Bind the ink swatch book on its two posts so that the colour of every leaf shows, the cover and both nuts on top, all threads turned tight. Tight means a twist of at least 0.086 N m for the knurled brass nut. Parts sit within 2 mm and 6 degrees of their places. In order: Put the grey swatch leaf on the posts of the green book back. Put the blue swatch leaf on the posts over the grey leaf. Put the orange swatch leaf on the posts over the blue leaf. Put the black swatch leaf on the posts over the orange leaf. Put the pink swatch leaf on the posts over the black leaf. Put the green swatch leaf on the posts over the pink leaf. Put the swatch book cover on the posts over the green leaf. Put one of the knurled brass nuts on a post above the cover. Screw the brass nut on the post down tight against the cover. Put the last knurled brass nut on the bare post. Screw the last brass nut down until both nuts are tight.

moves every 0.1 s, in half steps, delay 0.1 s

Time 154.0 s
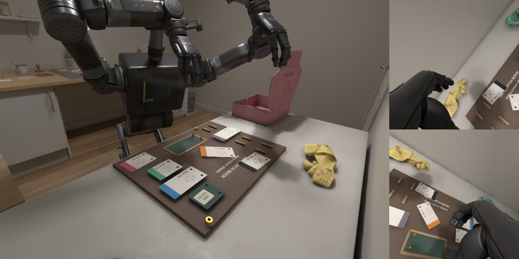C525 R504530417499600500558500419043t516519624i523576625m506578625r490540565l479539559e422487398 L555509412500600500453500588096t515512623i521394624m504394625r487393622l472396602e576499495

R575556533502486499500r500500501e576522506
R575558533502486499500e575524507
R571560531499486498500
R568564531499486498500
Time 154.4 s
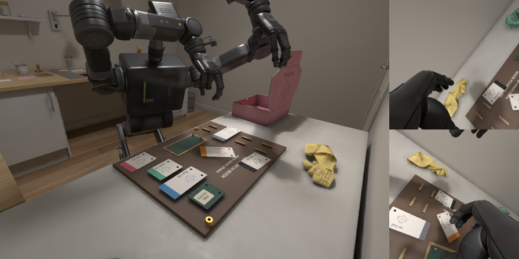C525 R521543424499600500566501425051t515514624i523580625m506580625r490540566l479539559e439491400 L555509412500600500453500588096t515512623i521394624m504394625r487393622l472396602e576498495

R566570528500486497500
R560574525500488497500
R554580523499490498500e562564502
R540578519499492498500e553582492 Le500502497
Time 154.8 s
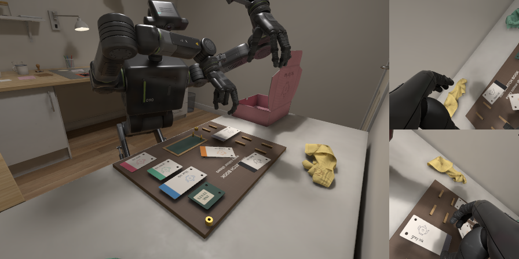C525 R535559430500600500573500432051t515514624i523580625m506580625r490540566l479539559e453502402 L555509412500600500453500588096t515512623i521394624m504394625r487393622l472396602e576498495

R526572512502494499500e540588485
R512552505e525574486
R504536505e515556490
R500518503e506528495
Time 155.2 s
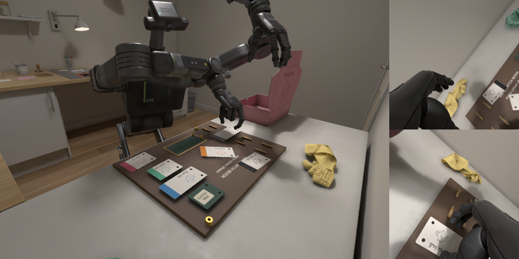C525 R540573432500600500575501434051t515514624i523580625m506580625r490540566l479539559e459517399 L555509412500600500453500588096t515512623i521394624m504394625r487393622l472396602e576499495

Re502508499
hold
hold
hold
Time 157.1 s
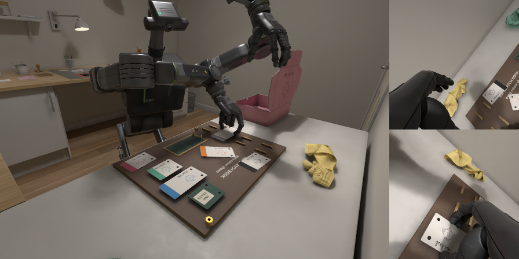C525 R540577432500600499575499434051t515514624i523580625m506580625r490540566l479539559e460521398 L555509412500600500453500588096t515512623i521394624m504394625r487393622l472396602e576498495

hold
Rt500501500i500499500
Ri500495500m501496501
hold
Ri500495500
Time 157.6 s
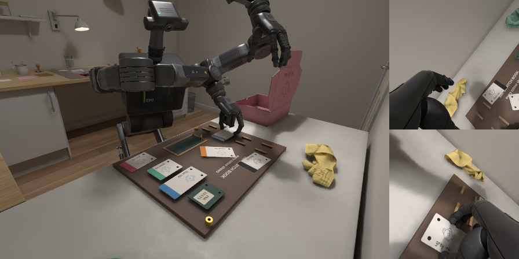C525 R540577432500600498575499434049t515513624i523577625m506578625r490540566l479539559e460521398 L555509412500600500453500588096t515512623i521394624m504394625r487393622l472396602e576499495

Rt500501500i500495500m500495500
Ri500495500m500495500
Ri500495500m500498500
Rt500505500i500498500m500498499
Rt501512499i500496499m500495499r500501498l500500498
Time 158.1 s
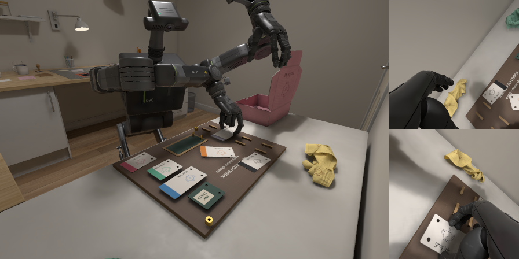C525 R540577432500600498575499434047t515513624i524574626m507577626r490540566l479539559e460521398 L555509412500600500453500588096t515512623i521394624m504394625r487393622l472396602e576499495

Rt501517498i499493498m500492498r500500497l501500497
Rt501514498
Rt501514498r500500497l501501497
Rr500500497
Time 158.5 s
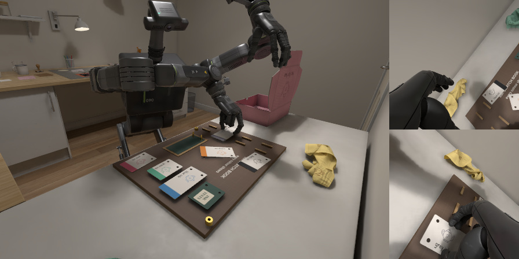C525 R540577432500600499575499434043t515517624i523573625m507576625r490540563l479539557e460521398 L555509412500600500453500588096t515512623i521394624m504394625r487393622l472396602e576499495

Rl500500498
R496502501r500500497l500500498
R496494501
R494480500r500501497l500501498
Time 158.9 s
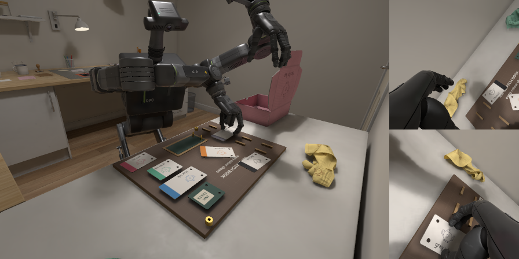C525 R540577432500600499575499434043t515517624i523573625m507576625r490540560l479540554e460521398 L555509412500600500453500588096t515512623i521394624m504394625r487393622l472396602e576499495

R482460491
R459446480
R437448467r499501498l500501499
R421460457500502500500
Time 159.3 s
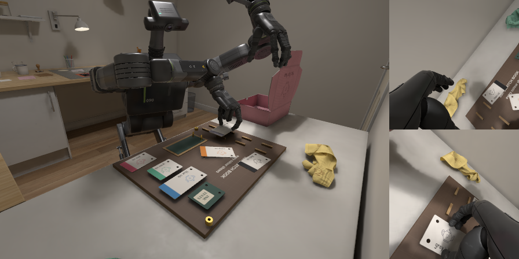C525 R535569429500600499575499434043t514517624i523573625m507576625r490541558l479541552e452517394 L555509413500600500453500588096t515512623i521394624m504394625r487393622l472396602e576498495

R413476450e417486458
R409486449r500502499l500501499 L498498501
R410498450500502500500
R410508450
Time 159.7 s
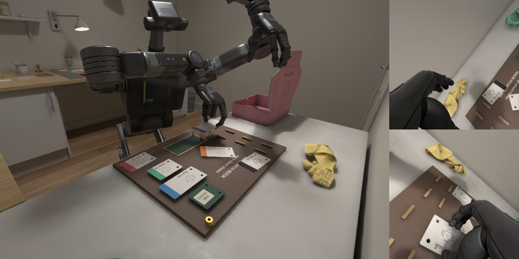C525 R517564418500600499575499434043t514517624i523573625m507576625r490543556l478542551e433516385 L555509412500600500453500588096t515512623i521394624m504394625r487393622l472396602e576499495

R420518455
R435524464e426520481
R455526475e450514490
R478524490
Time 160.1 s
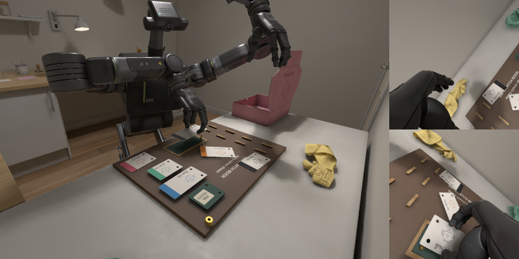C525 R501569409500600499574499433043t514517624i523573625m507576625r490543556l478542551e417520380 L555509412500600500453500588096t515512623i521394624m504394625r487393622l472396602e576499495

R490516498
hold
hold
hold
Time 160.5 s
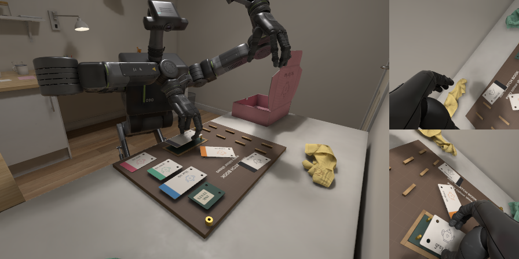C525 R499572408500600499574499433043t514517624i523573625m507576625r490543556l478542551e416521380 L555509412500600500453500588096t515512623i521394624m504394625r487393622l472396602e576499495

R501498502500502500500
R504498505
R505498506
R505498509
R505498509500502500500
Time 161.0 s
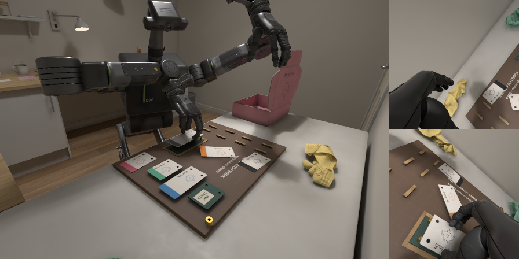C525 R501572409500600499574499432043t514517624i523573625m507576625r490543556l478542551e418521380 L555509412500600500453500588096t515512623i521394624m504394625r487393622l472396602e576499495

R505500506
R505500506
R502502506
R501504504
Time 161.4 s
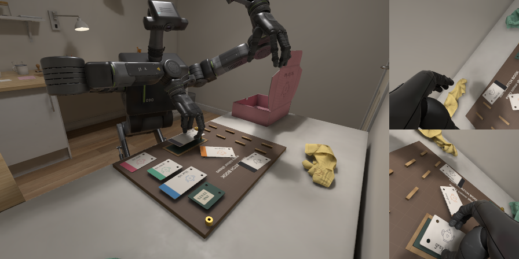C525 R502572411500600499573499432043t514517624i523573625m507576625r490543556l478542551e420521380 L555509412500600500453500588096t515512623i521394624m504394625r487393622l472396602e576499495

R500506503
R498506501
R497508500
R497508500
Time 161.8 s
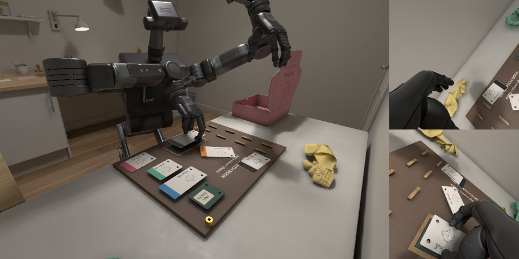C525 R502574411500600499573499432043t514517624i523573625m507576625r490543556l478542551e421522380 L555509412500600500453500588096t515512623i521394624m504394625r487393622l472396602e576499495

hold
R498500501499502498500
R500500503
R498500504500500500500
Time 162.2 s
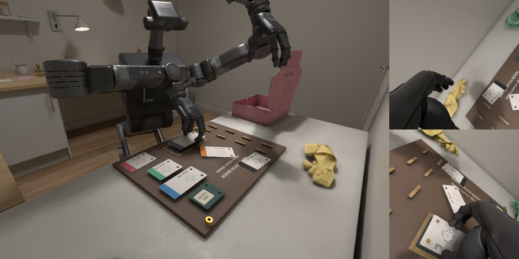C525 R502575411500600498572499431043t514517624i523573625m507576625r490543556l478542551e421522380 L555509412500600500453500588096t515512623i521394624m504394625r487393622l472396602e576499495

hold
R496498501
hold
R497500500
hold
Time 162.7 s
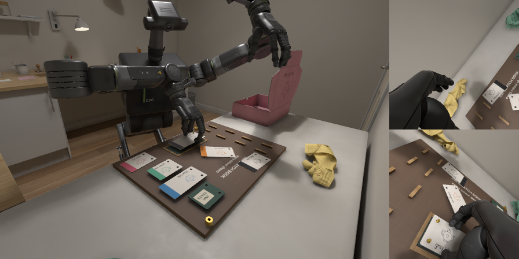C525 R502575411500600499573499431043t514517624i523573625m507576625r490543556l478542551e421523380 L555509412500600500453500588096t515512623i521394624m504394625r487393622l472396602e576499495

R500502500
R498504501
R498508501
R498508501
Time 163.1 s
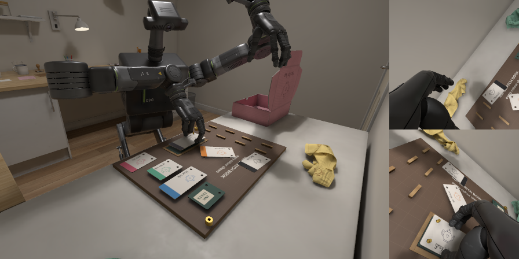C525 R502576411500600499573499431043t514517624i523573625m507576625r490543556l478542551e421523380 L555509412500600500453500588096t515512623i521394624m504394625r487393622l472396602e576499495

R498508501
hold
hold
Rm499493498
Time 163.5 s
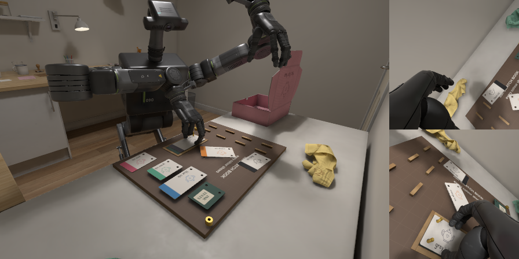C525 R503578411500600499573499431043t514517624i523573625m507576625r490543556l478542551e422524380 L555509412500600500453500588096t515512623i521394624m504394625r487393622l472396602e576499495

Rt502512498i500495499m499494498r500500501l501499501
Rt501506499i501500500m499498499r500497503l501498503
Rt501499500i501505500m500503500r500497505l501498505
Rt501497500i500506500m500504500r500498509l500498505
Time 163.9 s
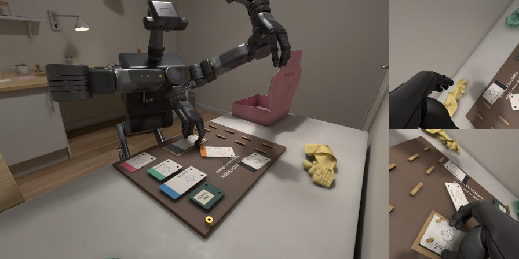C525 R502578411500600499573499431044t515517624i524574625m506577625r490541559l479540553e422524380 L555509412500600500453500588096t515512623i521394624m504394625r487393622l472396602e576499495

Ri500506500
hold
Rt500499500l500500502
hold
R497496500
R497494500l501500501
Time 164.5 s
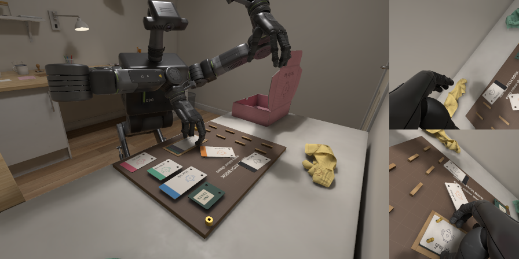C525 R502578411500600499573499431051t515514624i524580625m506580625r490540566l478539558e422524380 L555509412500600500453500588096t515512623i521394624m504394625r487393622l472396602e576499495

R497486500l501500501
R497476500
R499464483
R496456456e465480499
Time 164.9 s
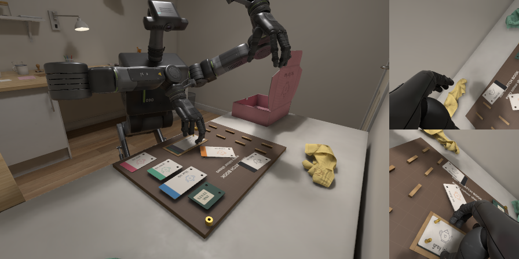C525 R502574411500600499573499431051t515514624i524580625m506580625r490540566l479539559e420522380 L555509412500600500453500588096t515512623i521394624m504394625r487393622l472396602e576499495

R494460431e449488496
R494470416502498499500e449504496
R495480407e452510496
R495488405500498500500
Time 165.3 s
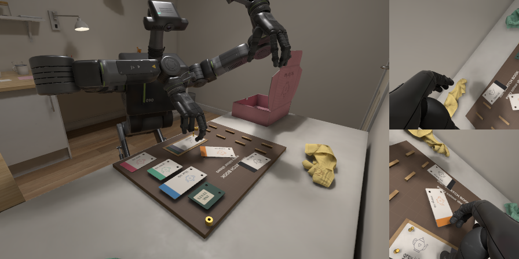C525 R502567395500600499573499432051t515514624i524580625m506580625r490540566l479539559e410521379 L555509412500600500453500588096t515512623i521394624m504394625r487393622l472396602e576499495

R494494403500498500500
R493500406
R493506406499498498500
R495510407e487516498
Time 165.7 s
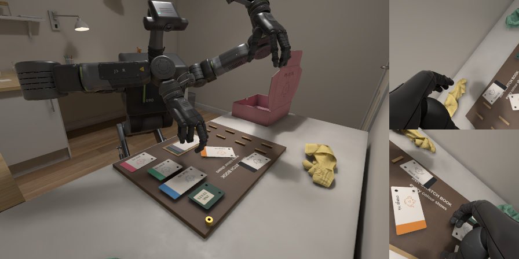C525 R501567375500600500574500433051t515514624i524580625m506580625r490540566l479539559e404525379 L555509412500600500453500588096t515512623i521394624m504394625r487393622l472396602e576499495

R494518416500498500500e493516498
R495524433e496516498
R496524456e503518497
R497522479
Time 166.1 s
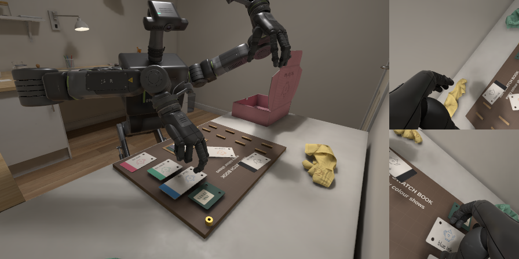C525 R500571358500600500575500434051t515514624i524580625m506580625r490540566l479539559e403528378 L555509412500600500453500588096t515512623i521394624m504394625r487393622l472396602e576499495

R499514493
hold
hold
hold
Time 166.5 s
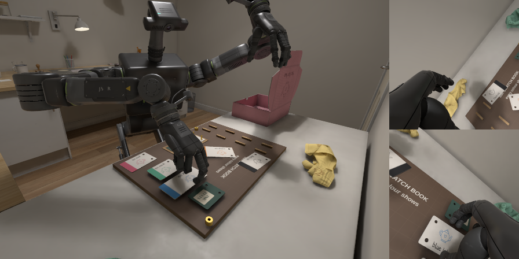C525 R500574356500600500575500434051t515514624i524580625m506580625r490540566l479539559e403530378 L555509412500600500453500588096t515512623i521394624m504394625r487393622l472396602e576499495

hold
hold
R500498503
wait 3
R498500501
R498504501
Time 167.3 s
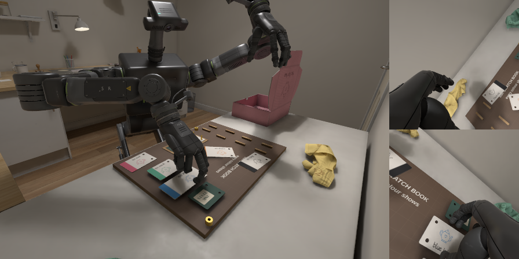C525 R501574356500600500575500434051t515514624i524580625m506580625r490540566l479539559e403530378 L555509412500600500453500588096t515512623i521394624m504394625r487393622l472396602e576499495

R498508501498500501500
R498510501
R500508503
R498508501
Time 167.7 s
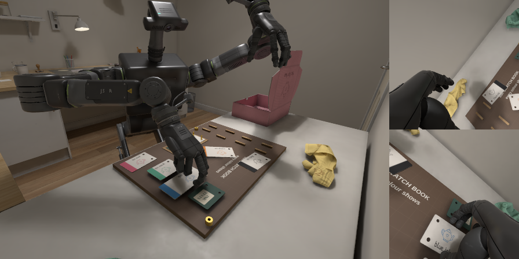C525 R501577356499600499575500434051t515514624i524580625m506580625r490540566l479539559e403531378 L555509412500600500453500588096t515512623i521394624m504394625r487393622l472396602e576499495

R498504501
R498502501
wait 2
Rt500503500i500497500
Rt500505500i500495500
Ri500500501
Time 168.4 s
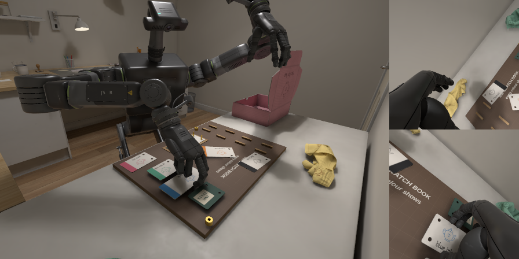C525 R501577356499600499575500434050t515514624i524579625m506580625r490540566l479539559e403531378 L555509412500600500453500588096t515512623i521394624m504394625r487393622l472396602e576499495

Ri500501500
Rt500505500
hold
Rt500503500i500498500m500498500
Rt501507499i499496500m500496499r500500498l500500499
Rr500500497l500500498
Rt501508499l500500497
Rt500507499i500496500m500497500r500500497
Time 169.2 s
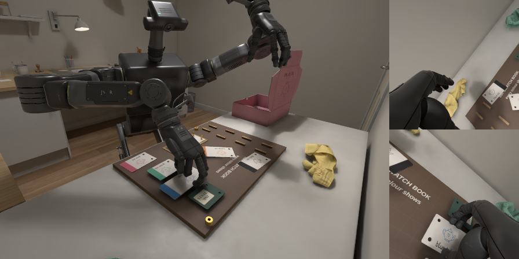C525 R501577356499600499575500434045t515518624i523578625m506578624r490540563l479539557e403531378 L555509412500600500453500588096t515512623i521394624m504394625r487393622l472396602e576499495

Rt500508499i500496500m500496500l500501498
R498498501t501510499i500495500r500500497l500501498
R497486503t501511499m500495500l501501498
R498468510t501512498i500496499m500494499r500501498l500501498
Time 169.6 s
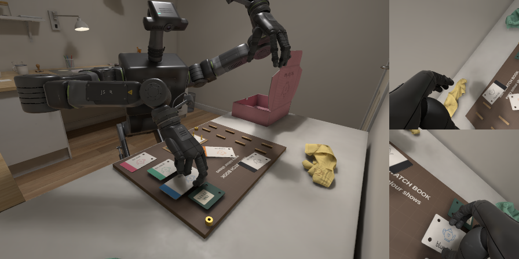C525 R501576356499600499575500434043t515519624i523576626m506579625r490540560l478540554e403531378 L555509412500600500453500588096t515512623i521394624m504394625r487393622l472396602e576499495

R498450538t501512498r500501498l500501498
R499444569t501513498i499494499m500492498r500501498l500501498e501466504
R498452593e502462506
R500468605500502500500t501514497r500501498l500500499
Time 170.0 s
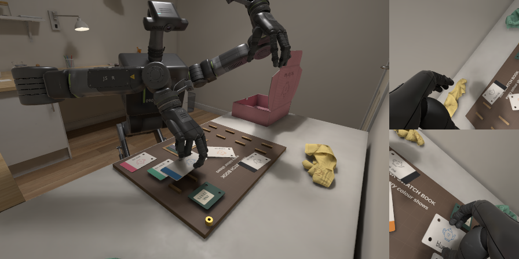C525 R500566369500600499575500434043t515519624i523576625m507579625r490541558l478542552e403524379 L555508413500600500453500588096t515512623i521394624m504394625r487393622l472396602e576499495

R501482612
R500494611500502500500
R498504612r499501499l500500499
R498512609500502500500e542484503
